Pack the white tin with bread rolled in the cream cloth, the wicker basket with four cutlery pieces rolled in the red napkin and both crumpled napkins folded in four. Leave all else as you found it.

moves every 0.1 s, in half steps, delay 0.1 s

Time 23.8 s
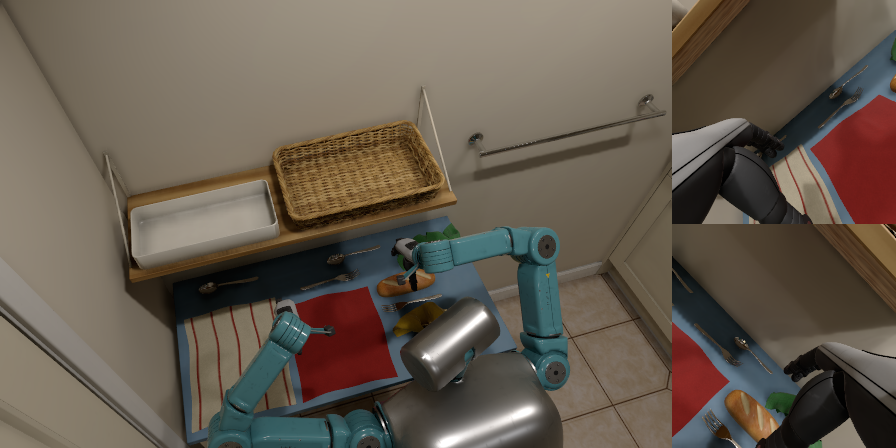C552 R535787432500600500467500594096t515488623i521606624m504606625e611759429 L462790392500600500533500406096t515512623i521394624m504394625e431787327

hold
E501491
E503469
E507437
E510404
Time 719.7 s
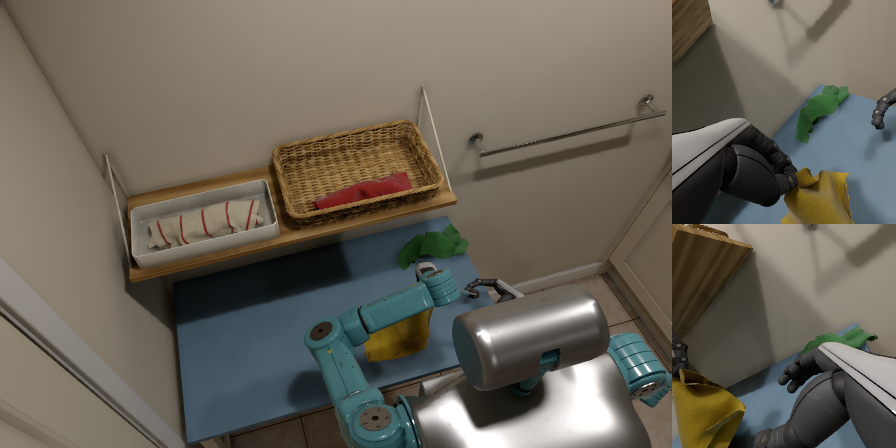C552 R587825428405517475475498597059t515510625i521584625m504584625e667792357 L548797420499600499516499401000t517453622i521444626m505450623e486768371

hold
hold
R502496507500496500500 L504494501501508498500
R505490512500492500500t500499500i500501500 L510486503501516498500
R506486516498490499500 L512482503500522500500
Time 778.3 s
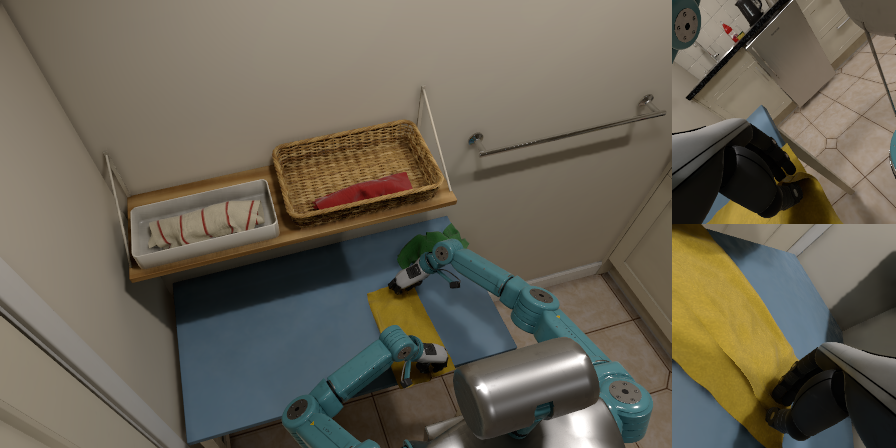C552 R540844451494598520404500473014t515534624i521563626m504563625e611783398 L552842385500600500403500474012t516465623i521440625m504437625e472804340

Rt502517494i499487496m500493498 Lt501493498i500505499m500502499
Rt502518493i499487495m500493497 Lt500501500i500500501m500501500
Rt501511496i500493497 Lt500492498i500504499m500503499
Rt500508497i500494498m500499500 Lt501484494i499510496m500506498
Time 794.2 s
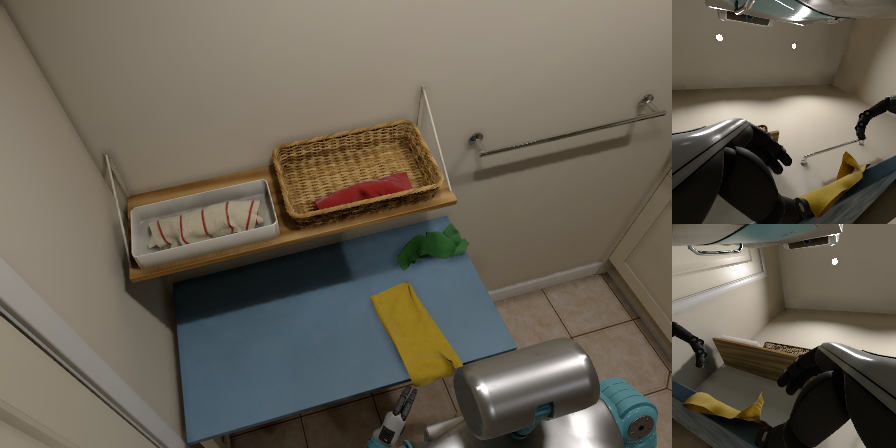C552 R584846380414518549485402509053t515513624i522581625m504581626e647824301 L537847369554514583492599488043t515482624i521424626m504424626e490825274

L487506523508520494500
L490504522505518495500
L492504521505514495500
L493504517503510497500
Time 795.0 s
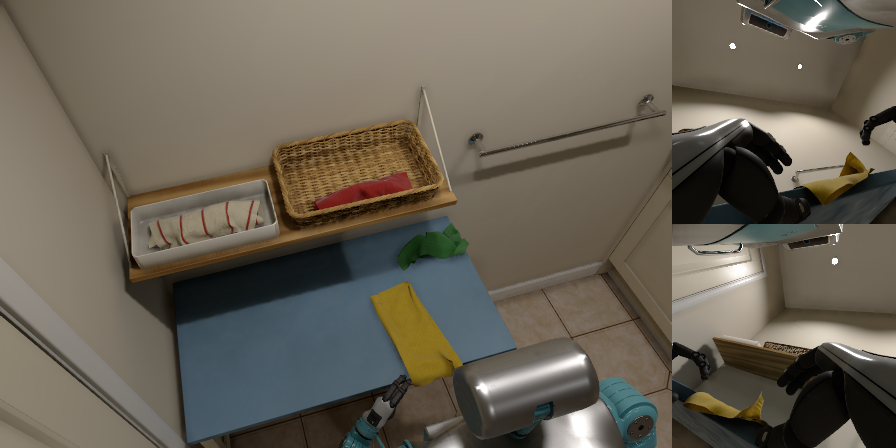C552 R584846380414518548485402509053t515513624i522581625m504581626e647824301 L535849376567507574496600494043t515482624i521424626m504424626e487827288

L514500510
L514500508
L515500506
L513498506
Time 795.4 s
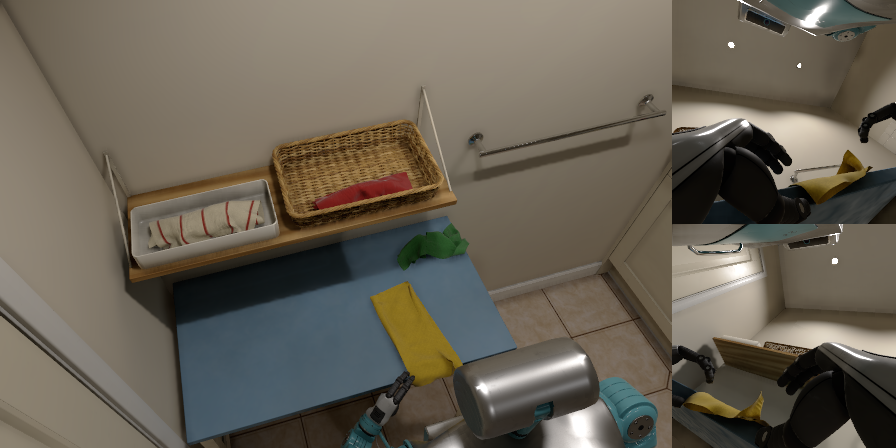C552 R584846380414518548485402509053t515513624i522581625m504581626e647824301 L538849378567507574496600494043t515482624i521424626m504424626e489828290

L513496506
L513494506
L513494504
L512492503
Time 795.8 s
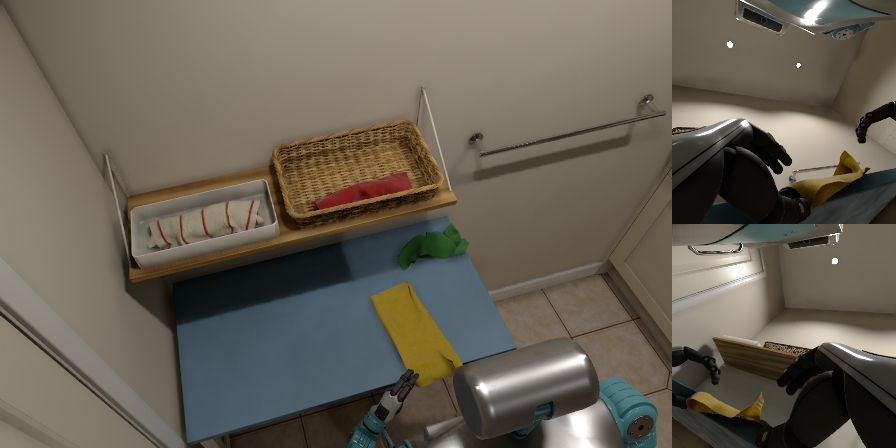C552 R584846380414518548485402509053t515513624i522581625m504581626e647824301 L541847379567507574495600494043t516482624i521424626m504424626e490828290

L512488503
L512486503
L510484501
L509482498t500497500
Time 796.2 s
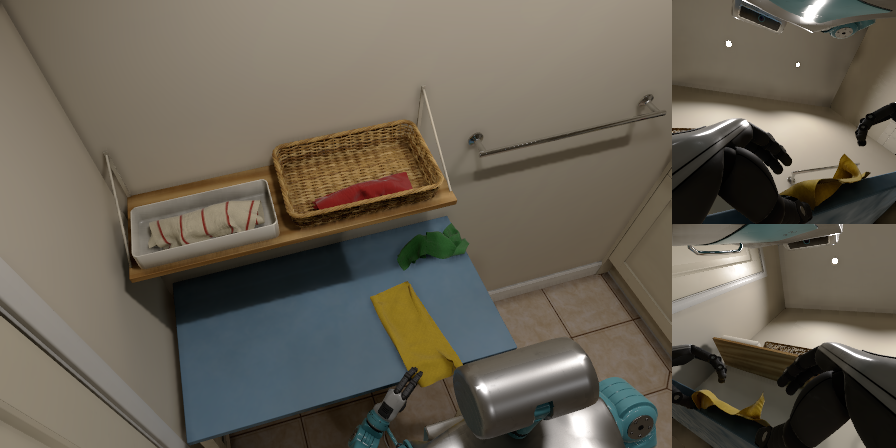C552 R584846380414518548485402509053t515513624i522581625m504581626e647824301 L543845380567508574495600494049t515488625i521424626m504424626e490828289

L507482498t500493500
L507484496t502489500
L506484493t503485499
Lt505482499
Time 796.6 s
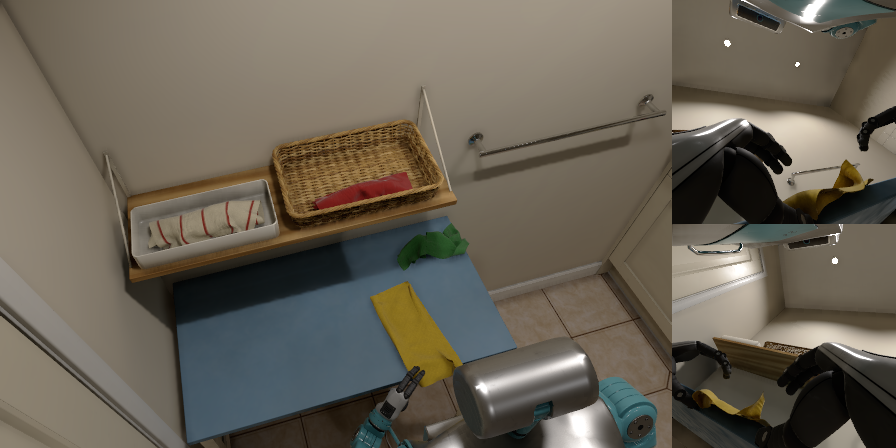C552 R584846380414518548485402509053t515513624i522581625m504581626e647824301 L544843379567508574495600493057t511496625i521424626m504424626e489828287

Lt506478499
L501500498500500500500t502494500
Lt499503500
Lt499506501
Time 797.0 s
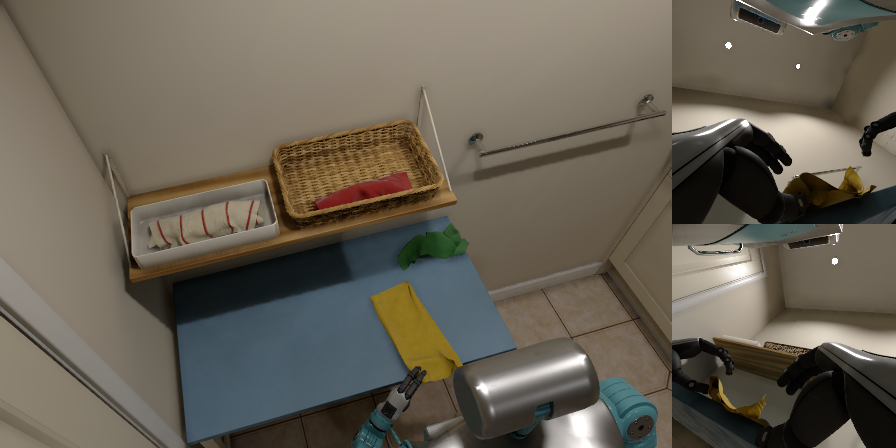C552 R584846380414518548485402509053t515513624i522581625m504581626e647824301 L544841379567507574496600495039t516479624i521424626m504424626e489828287

Lt499504500
hold
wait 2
L504502501
L508502502
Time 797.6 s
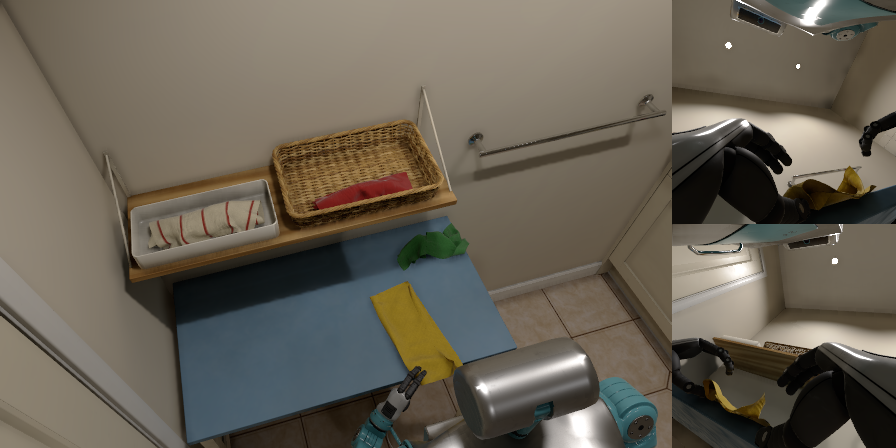C552 R584846380414518548485402509053t515513624i522581625m504581626e647824301 L544842379567507574496600495043t515482624i521424626m504424626e489828287

L510502503
L508500502
L506500500
L504502499
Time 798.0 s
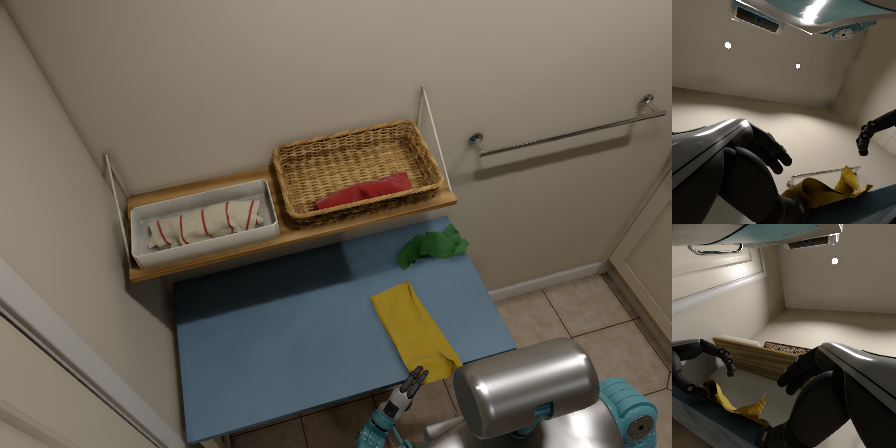C552 R584846380414518548485402509053t515513624i522581625m504581626e647824301 L546842379567507574496600495043t515483624i521424626m504424626e490828288

hold
L502502501t500498500i500502499m500502499
L500502500t500496499i500504499
L500504500t500498500i500503500m500503500
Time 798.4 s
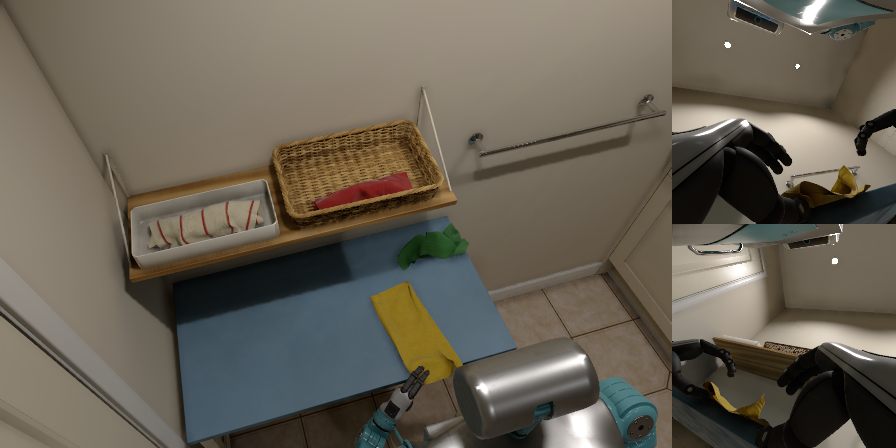C552 R584846380414518548485402509053t515513624i522581625m504581626e647824301 L546842379567507574496600495041t515482624i521426625m504425625e491828288

L500504500t500497500m500501500
L500506500t501488498i500507499m500504499
L500506500t500497500i500504500m500504500
L500506500t500498501i500504501m500504501
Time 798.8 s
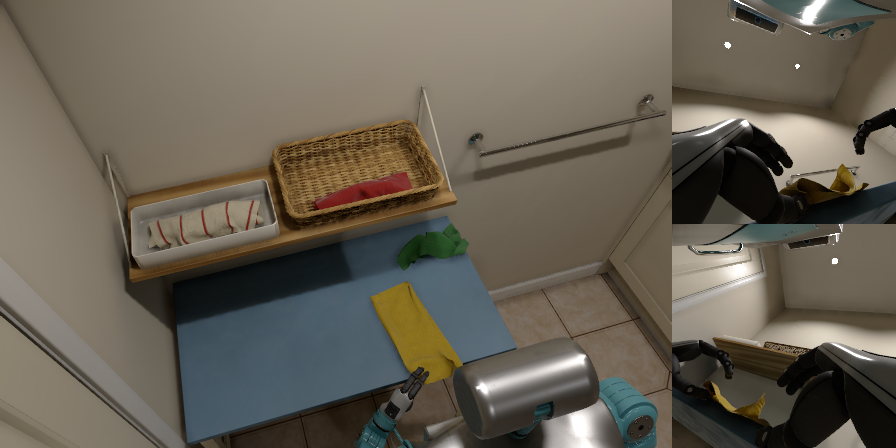C552 R584846380414518548485402509053t515513624i522581625m504581626e647824301 L546843379567507574496600495029t516474623i521431625m504428625e491829288

L500506500t499500502i500503501m500504501
L500506500t500498501i500503500m500504500
Lt500495499i500506499m500503499
Lt500498500i500501500m500502500
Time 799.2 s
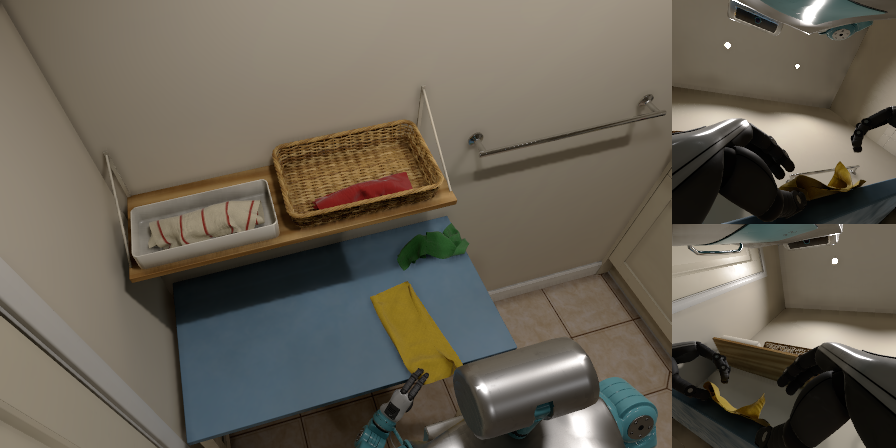C552 R584846380414518548485402509053t515513624i522581625m504581626e647824301 L546845379567507574496600495024t515473625i521435626m504433625e492829289

Lt500499500i500499500
hold
hold
Lt500497500i500502500m500503500
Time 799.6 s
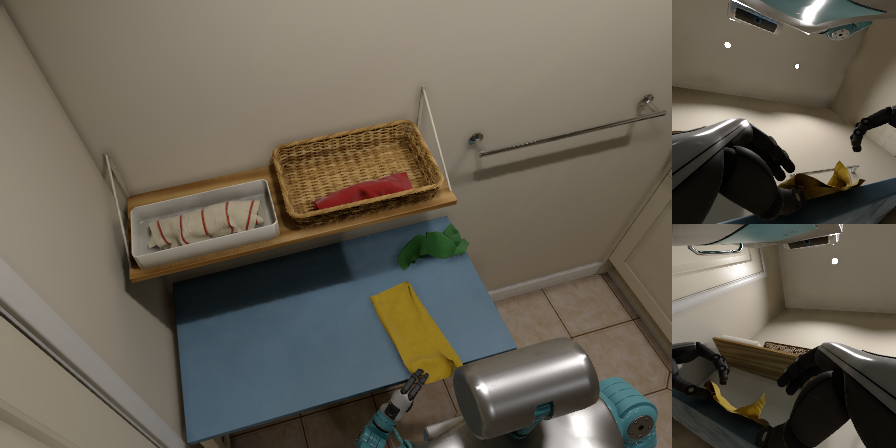C552 R584846380414518548485402509053t515513624i522581625m504581626e647824301 L546845379567507574496600495022t515472625i521435625m504435625e492829289

L498502499t500494498i500504499m500502499
Lt500498500i500502500m500502500
L500502500502502501500t500496500i500505500m500505500
hold
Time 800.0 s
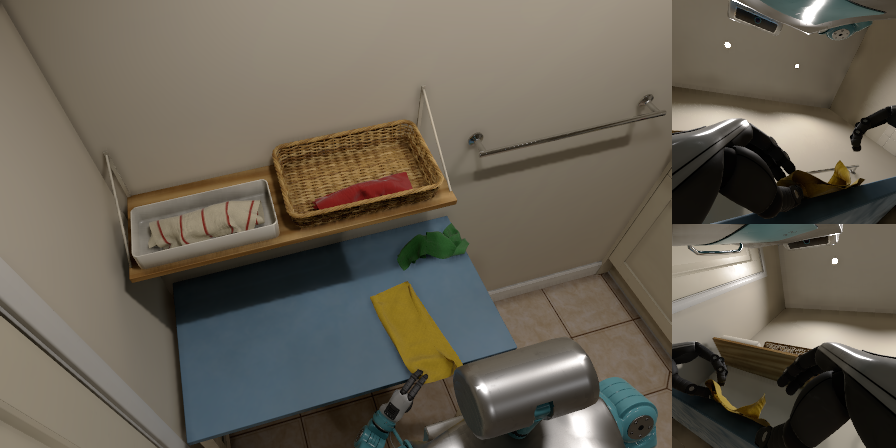C552 R584846380414518548485402509053t515513624i522581625m504581626e647824301 L546845379568507573495600495014t515468624i521438625m504438625e492829289

L502502501t500496500i500505500m500505500
Lt500496500i500505500m500505500
L500502500t500496500i500505500m500505500
Lt500496500i500506500m500505500
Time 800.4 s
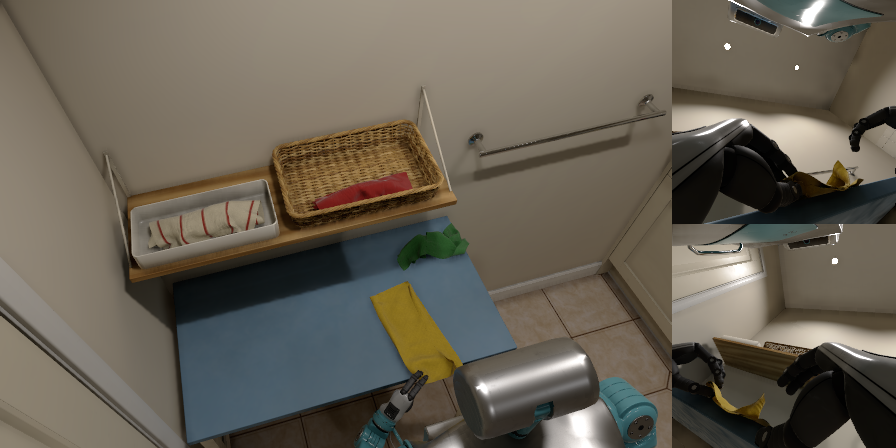C552 R584846380414518548485402509053t515513624i522581625m504581626e647824301 L546845379568506573495600496003t516463624i521445626m504445625e492829290

Lt500496500i500506500m500505500
Lt499496500i500506499m500506500
Lt500494499i500506498m500506499
Lt500490497i499507497m500504498
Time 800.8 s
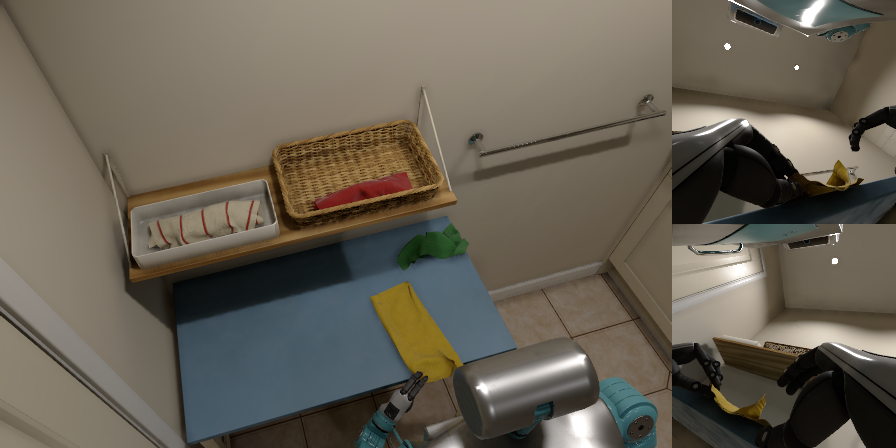C552 R584846380414518548485402509053t515513624i522581625m504581626e647824301 L546845379568507573495600495000t515463626i522448626m504449627e492829290

Lt502475490i498516493m501508495
Lt504463482i497525488m502512493
Lt505459477i497528485m502513492
Li497528485
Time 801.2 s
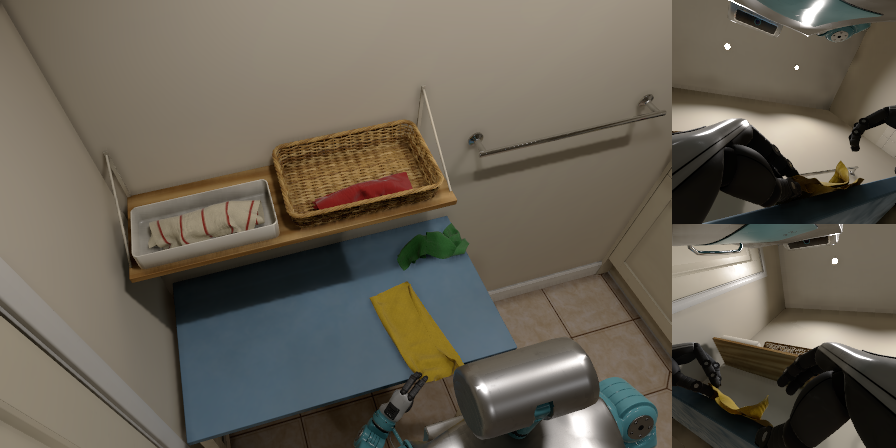C552 R584846380414518548485402509053t515513624i522581625m504581626e647824301 L546845379568507573495600495000t515461625i521449626m503454624e492829290

Li497529485
Lt505459478m502509495
hold
Lm502510494
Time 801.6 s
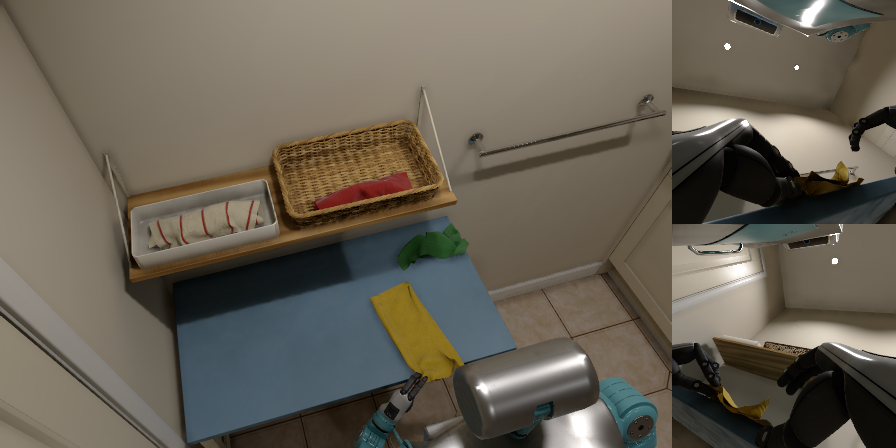C552 R584846380414518548485402509053t515513624i522581625m504581626e647824301 L546845379568507573495600495000t515462625i521449626m505454624e492829290

hold
hold
hold
hold
L501500496
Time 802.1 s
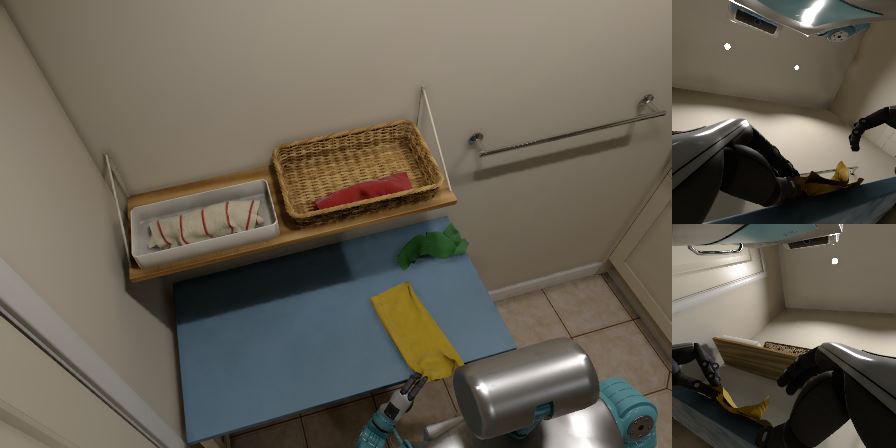C552 R584846380414518548485402509053t515513624i522581625m504581626e647824301 L546845379568507573495600495000t515462625i521449626m503455624e492829290

L500500492
L499500487
L499500487
L500500485
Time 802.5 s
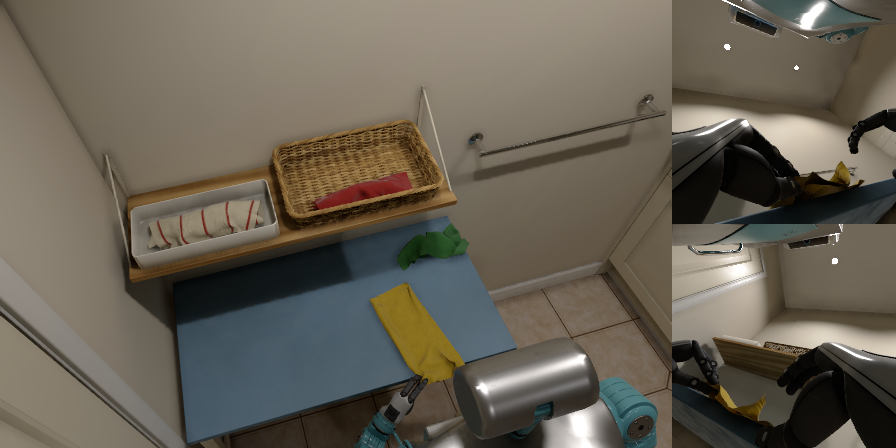C552 R584846380414518548485402509053t515513624i522581625m504581626e647824301 L546845377568507573495600495000t515462625i521449626m503455624e491829288

L500500484
L501500482498498501500
L503500482
L502500484500500500500
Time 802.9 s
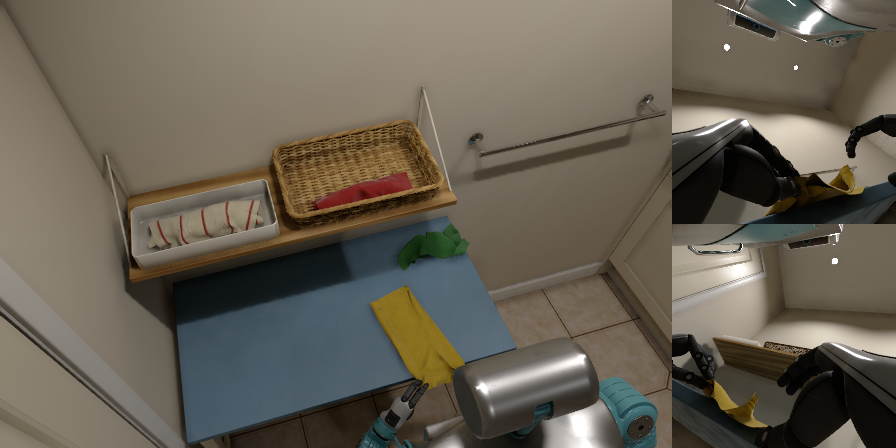C552 R584846380414518548485402509053t515513624i522581625m504581626e647824301 L547845373567508574495600494000t515462625i521449626m503455624e491828284

L500500485
L499500487i496529484
L501500488
hold
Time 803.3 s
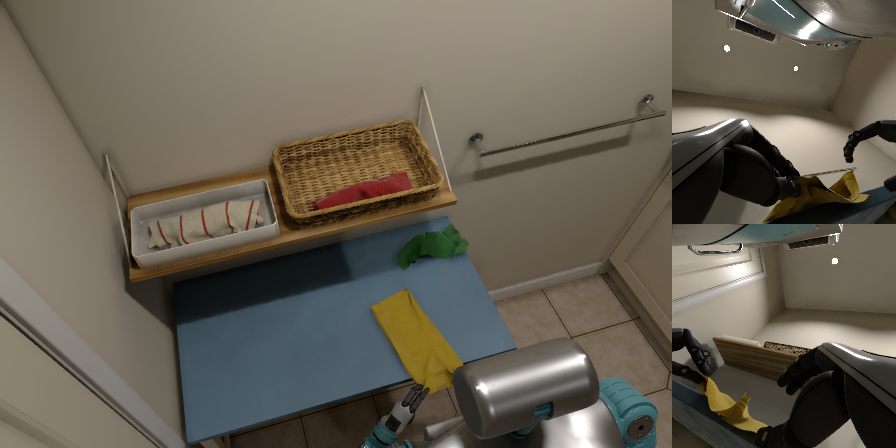C552 R584846380414518548485402509053t515513624i522581625m504581626e647824301 L547845370567507574495600495000t515461625i522449626m503455624e490827282

hold
hold
R498504499500498500500t500498500i500502500m500502500
R496510501500494500500
R494514500500494500500t500497500i500503500m500503500
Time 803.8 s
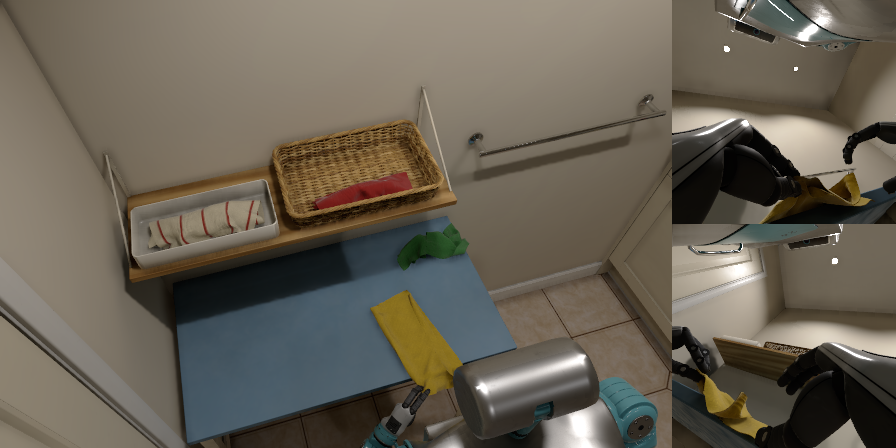C552 R584847380414518548485402509055t515512624i522582625m504582625e647825302 L547845370567507573495600495000t515461625i522449626m503455624e490827282

R491512502500494500500
R489508501
R487504501500498500500
R484504500500498500500
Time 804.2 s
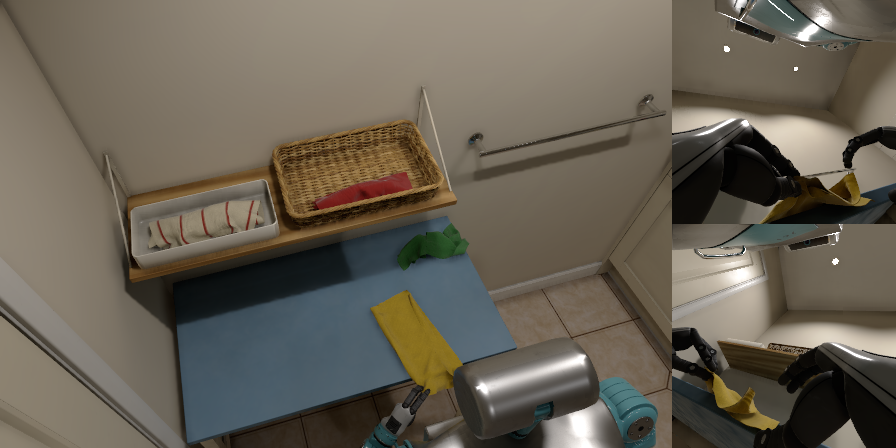C552 R582849380412518545484402508059t515510624i522584625m504584625e646826305 L547845370567507573495600495000t515461625i522449626m503455624e490827282

R481502501
R477500500
R473500501
R470500502
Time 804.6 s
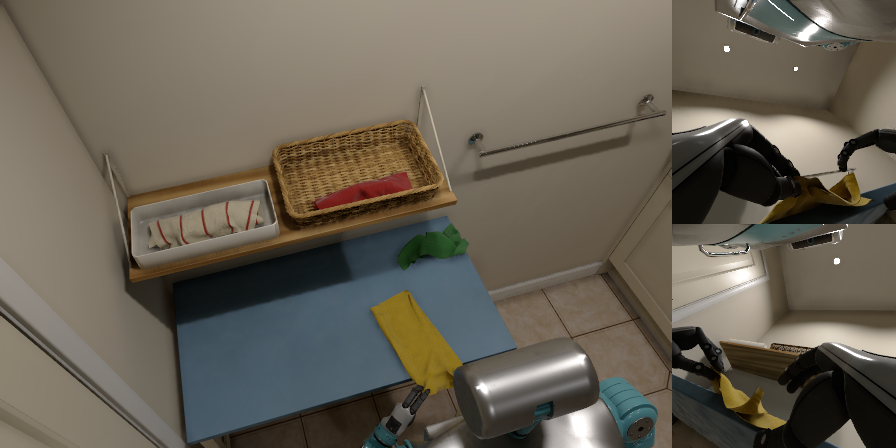C552 R577849380412518544484402508059t515510624i522584625m504584625e644827305 L547845370567507573495600495000t515461625i522449626m503455624e491827282

R471500500e491504504
R471500498
R473500499
R472500496
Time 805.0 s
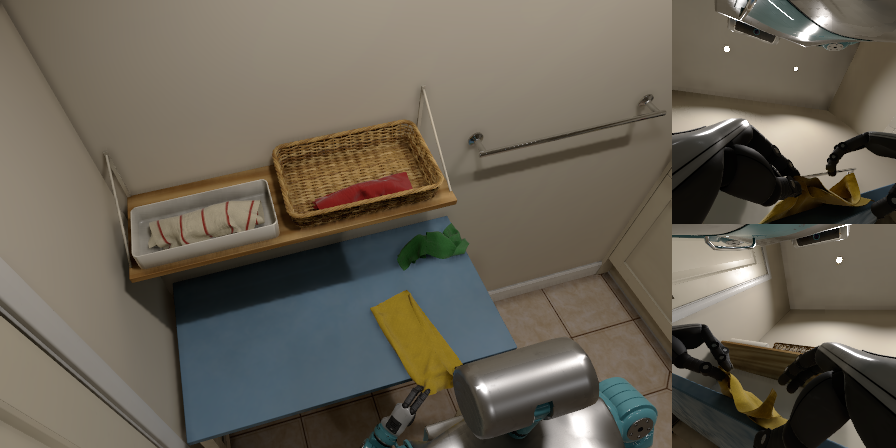C552 R571849380412518544484402508059t515510624i522584625m504584625e641828306 L547845370567507573495600495000t515461625i522449626m503455624e490827282

R474500495t500501500i499499500
R476500495m500499500
R476500495t500502500i500497500m500497500
R480500497t500505500m500498500
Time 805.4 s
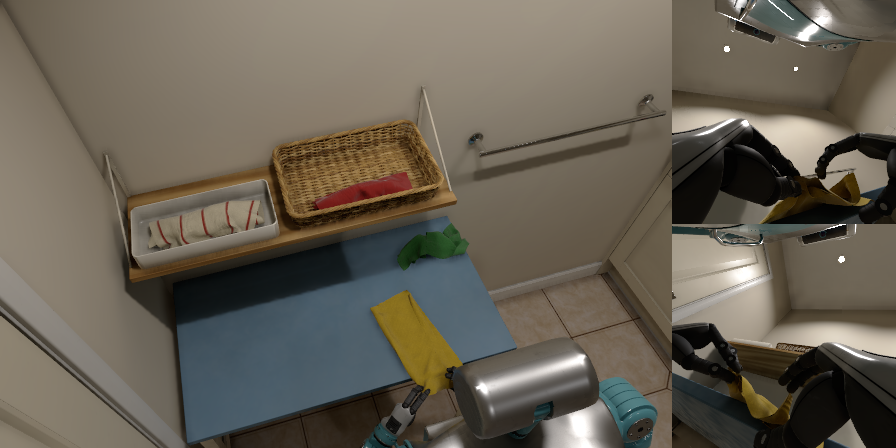C552 R566849379412518544484402508058t515511624i521583625m504584625e638828306 L547845370567507573495600495000t515461625i522449626m503455624e490827282

R486502498t500502500m500498500
hold
Rt500499500
hold
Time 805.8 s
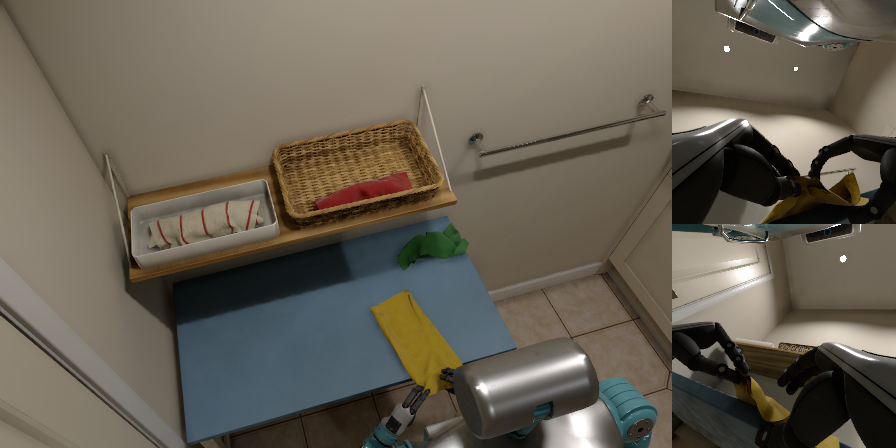C552 R563849379412518544484402508053t515513624i521581625m504581626e636828306 L547845370567507573495600495000t515461625i522449626m503455624e490827282

Rt500502500i500498500m500499500
Rt500507500i500496500m500498500
Rt500501500i500499500m500499500
R500502500t500508499i500495499m500496499
Rt500501500i500498500m500497500
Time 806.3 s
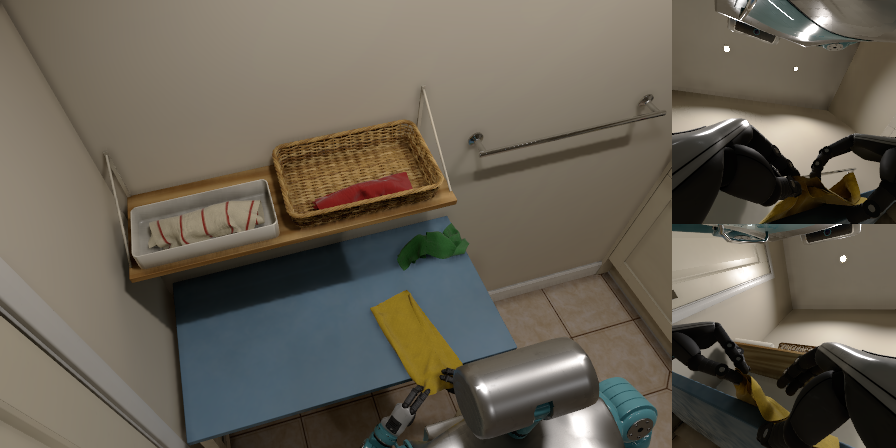C552 R563850379412518544484402508046t515517624i521578625m504579625e636828306 L547845370567507573495600495000t515461625i522449626m503455624e490827282

Rt500504500i500497500m500498500
Rt501512498i500492499m500495499
Rt500502500i500498500m500499500
R500502500t500507499i500494500m500496500
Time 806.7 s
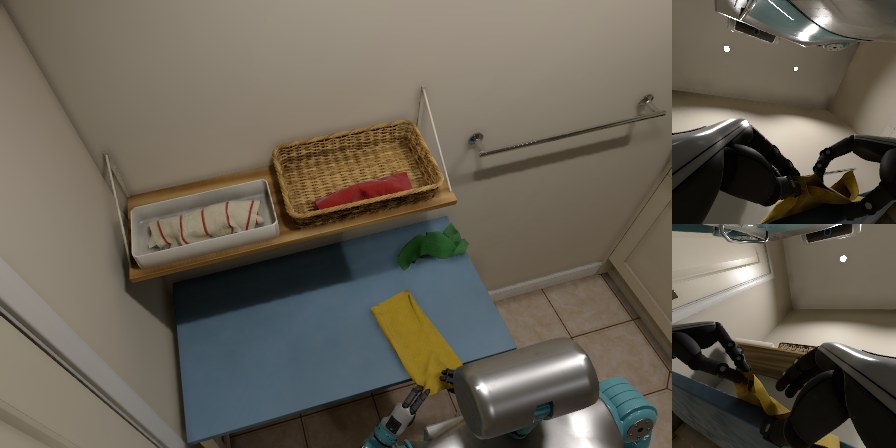C552 R563850379412518544484402508032t516526623i521571625m504575625e636828306 L547845370567507573495600495000t515461625i522449626m503455624e490827282

Rt499496501i500502501m500501501
R499502502t500507499i500495499m500497499
R499502502t500498501i500499500m500498500
R500502500t500502500i500496500m500495500
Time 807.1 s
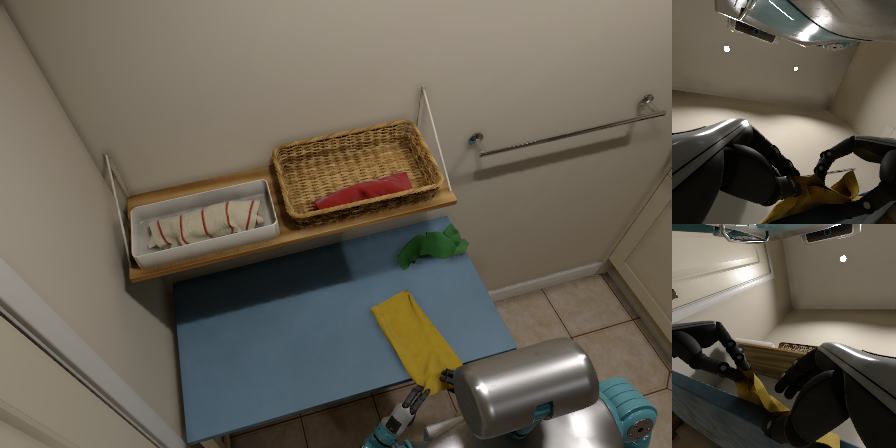C552 R563850379412518544484402508028t516528624i521568625m504572625e636828306 L547845370567507573495600495000t515461625i522449626m503455624e490827282

R501504498t500501501i500497501
Rm500495500
Rt500502500i500498500m500499500
Rt500508498i500494498m500497499
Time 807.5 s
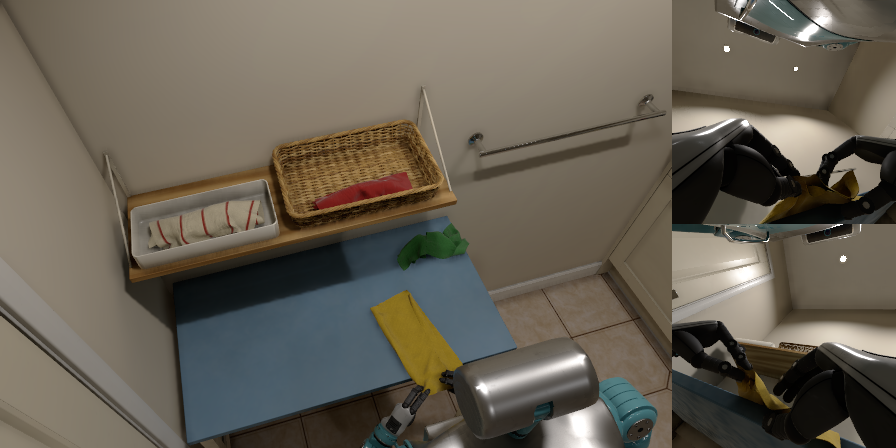C552 R563851379412517544484402508023t516528624i521566626m505568625e636828306 L547845370567507573495600495000t515461625i522449626m503455624e490827282

Rt499500500i500499500m500498500
Ri500501500
hold
Rt500498500
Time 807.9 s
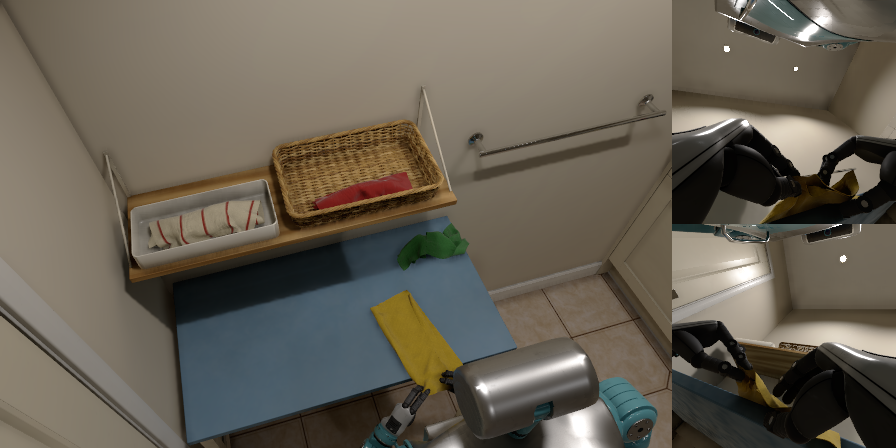C552 R563851379412518544484402508022t515528624i521565625m505566625e636828306 L547845370567507573495600495000t515461625i522449626m503455624e490827282

hold
Rt500502500i500499500m500498500
R499502502t501504499m500499500
R499504502t500501500
R500504500t500502500i500499500m500499500
R500504500t501511497i499493498m500496499
